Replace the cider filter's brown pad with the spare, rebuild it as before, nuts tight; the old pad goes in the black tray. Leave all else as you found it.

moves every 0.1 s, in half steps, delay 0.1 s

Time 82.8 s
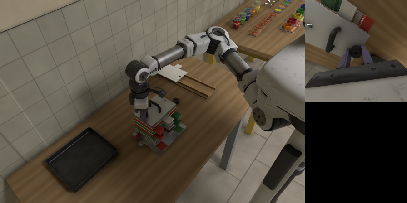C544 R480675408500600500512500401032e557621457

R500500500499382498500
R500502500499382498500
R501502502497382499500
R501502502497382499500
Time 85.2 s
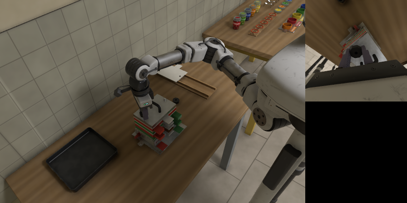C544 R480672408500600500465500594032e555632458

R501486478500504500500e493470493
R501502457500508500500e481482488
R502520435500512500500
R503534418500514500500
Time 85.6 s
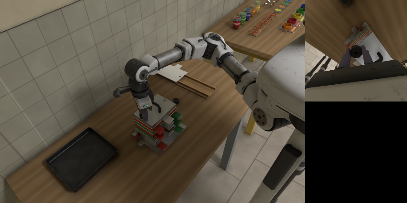C544 R481671401500600500469500595032e553626456

R504542408500516500500
R504548405500518500500
R505552407500518500500
R506558411498516501500
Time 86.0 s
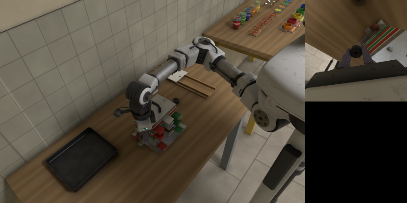C544 R482680382500600500480500598032e543627451

R505564417498514501500
R504572427500512500500
R503580437500512500500
R502582454
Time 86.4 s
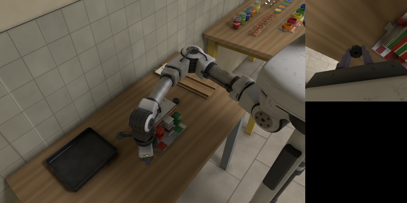C544 R483692367500600500489500599032e532632444

R501576471498504501500
R500558486
R501540494500502500500
R500524500
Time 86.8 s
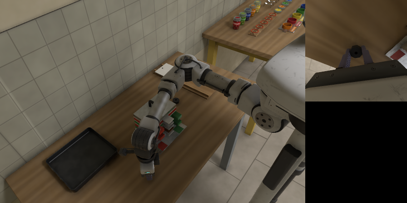C544 R483708360500600500494500600032e527639440

R500514500
R500508500
hold
hold
R500504500500500500516
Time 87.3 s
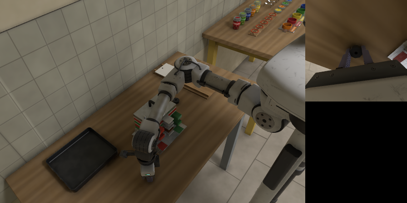C544 R483711360500600500494500600032e526641439

hold
hold
hold
hold
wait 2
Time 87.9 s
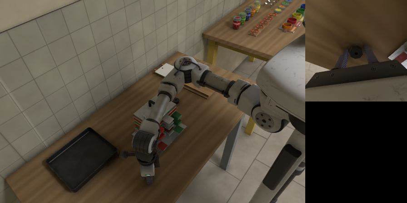C544 R483712360500600500494500600048e526641439

hold
R500486500500500500492
R501470502
R500446504
R501424509500504500500
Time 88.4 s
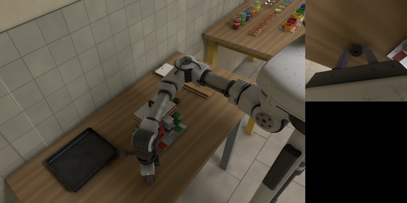C544 R483709360500600500494500600040e527639440

R503410524500510500500e523460518
R506408543499516498500e536462527
R510414565499524498500
R511422578500530500500
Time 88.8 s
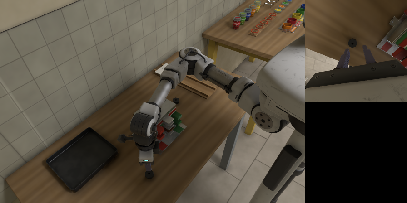C544 R484691365500600500500500600040e531631443

R514432586502532499500
R514440590502534499500
R513446596500536500500
R514450598500538500500
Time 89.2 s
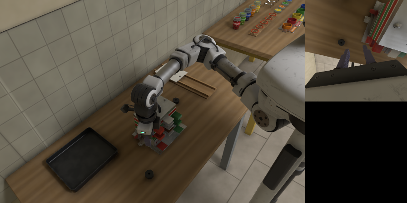C544 R486676383500600500523500597040e545624452

R515452599500538500500
R514454598502538499500
R513458596501536497500
R511462590500534500500
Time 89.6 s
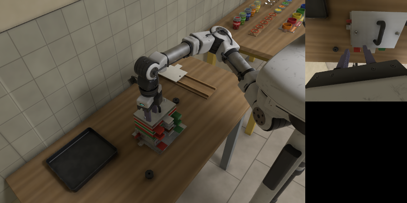C544 R489666403500600500549500587040e561620458

R512476572500528500500
R509488551500520500500
R504502528502510499500
R500512512
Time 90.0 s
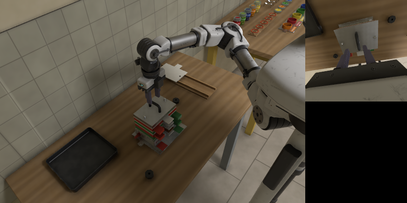C544 R491660419500600499566501575040e571618460

hold
R500504500500500500500
hold
hold
hold
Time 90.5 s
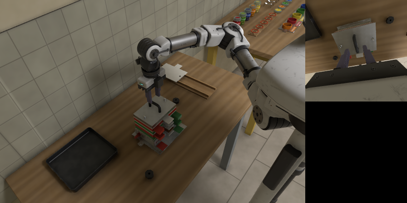C544 R491662420500600500567500574040e571618461

R501512497
R501524497
R501536497
R500542500
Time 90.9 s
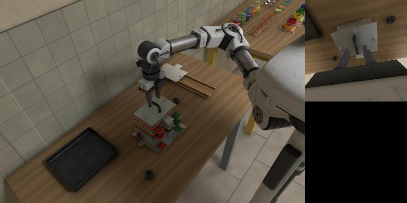C544 R491665420500600500567500574040e571619461

R500538500
R500526500
R500512500
hold
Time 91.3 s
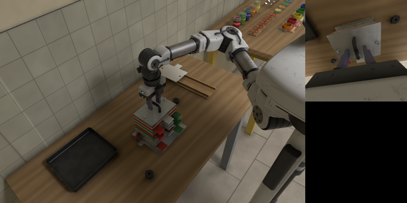C544 R491672420500600500567500574040e571623462

hold
R500500500500500500460
hold
hold
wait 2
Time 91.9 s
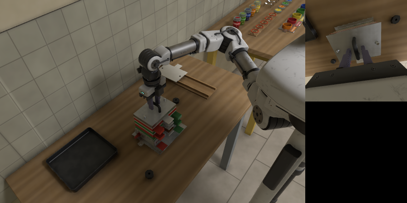C544 R491672420500600500567500574030e571623462

hold
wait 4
R500488500
R500474500
R500456500
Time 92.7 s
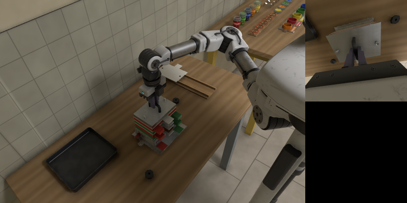C544 R491672420500600500567500574011e571623462

R501446497
R505446490
R511456476
R526472451
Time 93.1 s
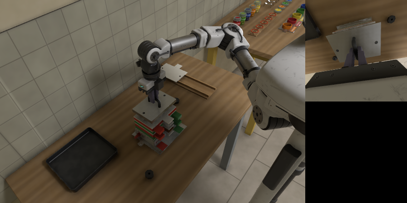C544 R492663419500600500567500574011e571619461

R539484423
R549496405
R552504399
R553520401
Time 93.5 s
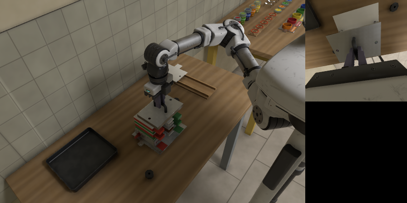C544 R499660405500600500567500574011e571615459

R549536405
R542560420
R532580435
R525598454
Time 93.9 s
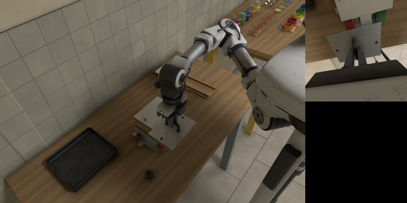C544 R509666388500600500567500574011e565614458

R519604467
R512602478
R506594487
R504572495
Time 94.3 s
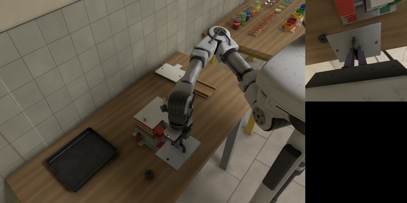C544 R514690378500600500567500574011e558621457

R502546499
R500526500
R500514500
R502504499
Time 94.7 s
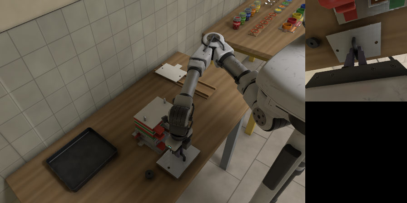C544 R514702378500600500567500574011e555627457

hold
hold
R500502500500500500528
hold
hold
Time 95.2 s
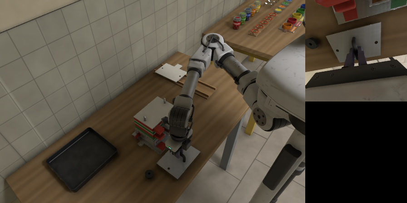C544 R514703378500600500567500574012e555627457

R500502500
hold
hold
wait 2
R500488500500500500504
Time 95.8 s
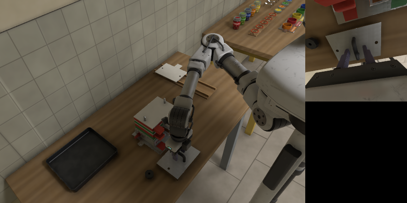C544 R514703378500600500567500574039e555628457

R500474500
R499450503
R496430505
R485416517
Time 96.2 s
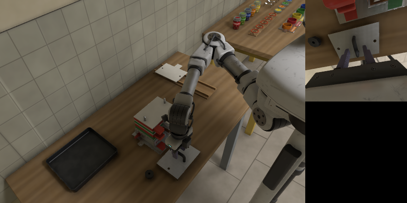C544 R514700378500600500567500574039e556625457

R471416530
R455424545
R445434556
R439442562
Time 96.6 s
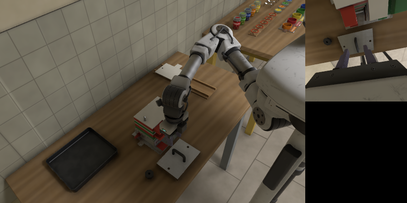C544 R508681383500600500567500574043e561618458

R442450558
R453464546
R468476532
R483492518
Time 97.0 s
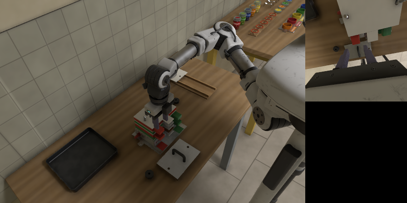C544 R497670395500600499567500574043e563616457

R493506507
hold
hold
hold
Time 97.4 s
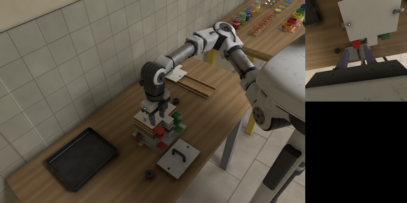C544 R494670397500600500567500574043e562616457

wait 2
R502510499
R503522498
R502540499
R499554498
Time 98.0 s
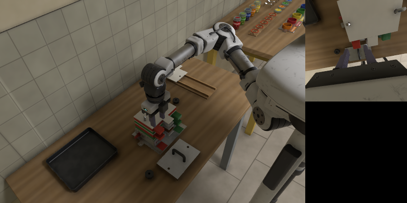C544 R494671397500600500567500574043e562617458

R499554498
R500542500
R500530500
R500522500
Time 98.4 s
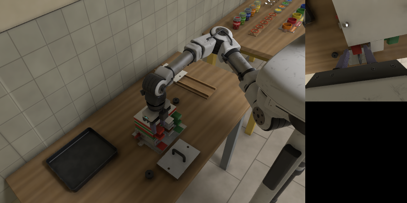C544 R494682397500600500567500574043e561622459

R500512500
hold
hold
hold
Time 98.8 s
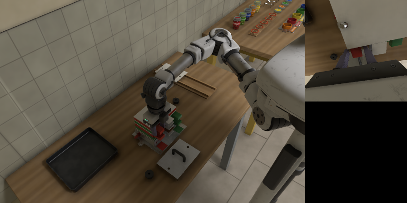C544 R494686397500600500567500574043e561623459

R500500500500500500460
R500500500500500500460
R500500500500500500460
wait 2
R500500500500500500470
hold
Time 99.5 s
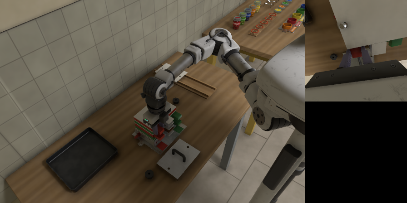C544 R495685397500600500567500574029e561623459

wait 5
R500488500
R500474500
R500458500
R502450499
R500446500
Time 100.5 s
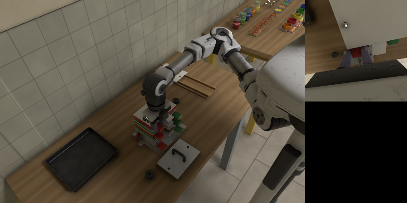C544 R495681397500600499567500574029e562621459

R499448503
R496454509
R493462519
R483478541
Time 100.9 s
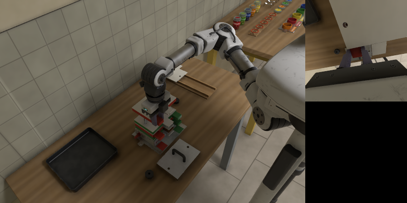C544 R495672397500600499567500574029e563616458

R473496566
R465516588
R460526598
R458534599
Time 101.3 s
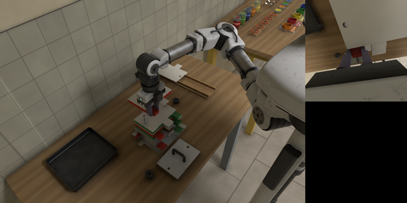C544 R489669410500600499567501575029e565618459

R460540598503500501500
R462544597
R461548595
R463556592
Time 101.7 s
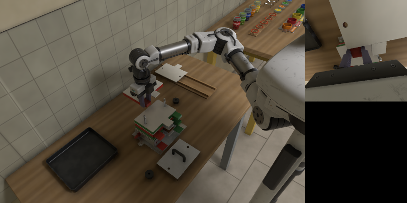C544 R481677430501600499566500575029e566624461

R464564586
R466574578
R470582569
R478586552
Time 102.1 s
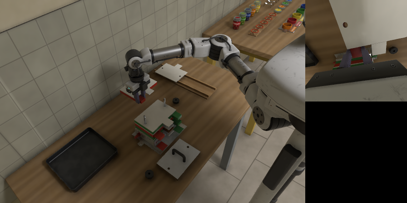C544 R474688446501600499566500575029e563632461

R486582535
R492566517
R497546507
R498528501
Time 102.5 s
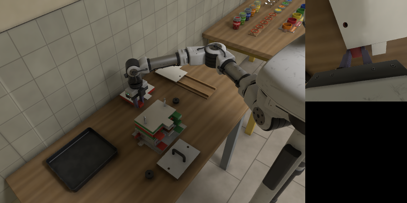C544 R470707456500600499567500575029e560641460

R500518500
hold
hold
R499504498500500500515
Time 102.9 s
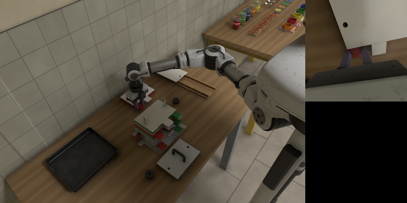C544 R469711457500600500567500575029e560643460

hold
hold
hold
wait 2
R500490500
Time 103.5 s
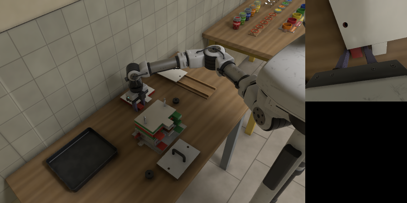C544 R469712457500600500567500575044e560643460

R500474500
R502448499
R505428497
R514412489
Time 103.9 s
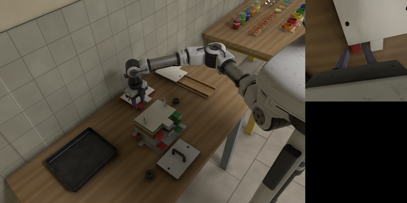C544 R469704456500600500566500575044e560640460

R528406477
R542412465
R552422455
R563434446
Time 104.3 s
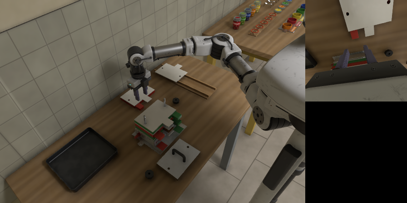C544 R475688452500600500567500575044e565630461

R570444442
R573452440
R574458437
R576466433
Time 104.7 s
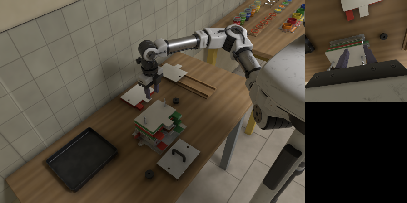C544 R491674439500600501567500575044e577623463

R579470434
R577476435
R572482438
R556492451
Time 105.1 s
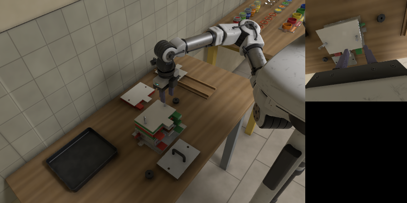C544 R505669427500600501566500575044e589618463

R540502466
R522512482
R507516493
R500512500
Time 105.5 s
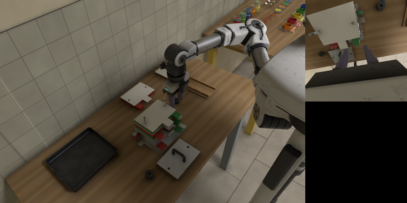C544 R515669419500600500567500575044e594618462

hold
hold
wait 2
R501512497
R501528497
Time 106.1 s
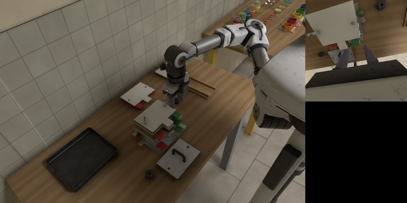C544 R514670419500600500567500575044e594618462

R502554499
R502572499
R500572500
R500558500
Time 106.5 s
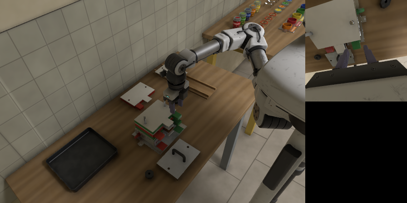C544 R515680419500600500567500575044e594623464

R500540500
R500528500
R500514500
hold
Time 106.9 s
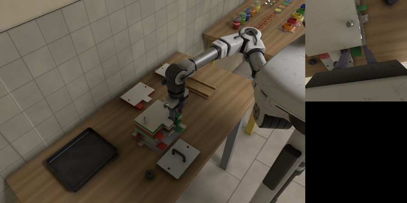C544 R515689419500600500567500575044e593627464

R500500500
hold
R500500500500502500460
R500500500500502500460
R500500500500500500460
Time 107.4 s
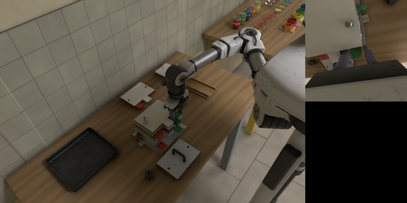C544 R515691419500600500567500574044e593628464

hold
hold
R500500500500500500470
hold
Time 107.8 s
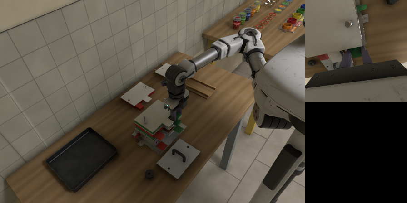C544 R515691419500600500567500574029e593628464

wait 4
R500488500
R500474500
R500460500
R500452500
R500448500
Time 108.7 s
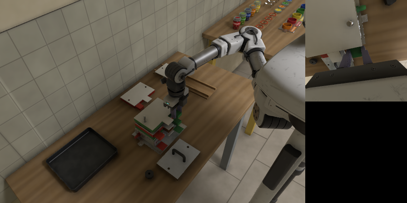C544 R515686419501600500567500574029e593625464

R498448501
R498450501
R498450501
R498458508
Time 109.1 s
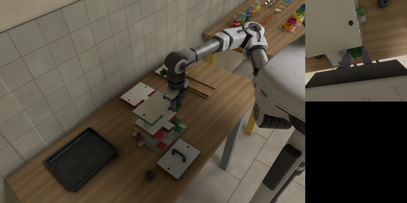C544 R515676419501600500567500574029e594621463

R493468519
R483482544
R471494567
R464510586
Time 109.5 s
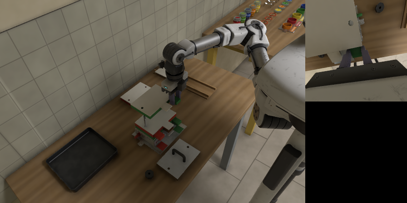C544 R513669424501600500567500574029e594618462

R461518595
R460524598
R460528598
R460534598
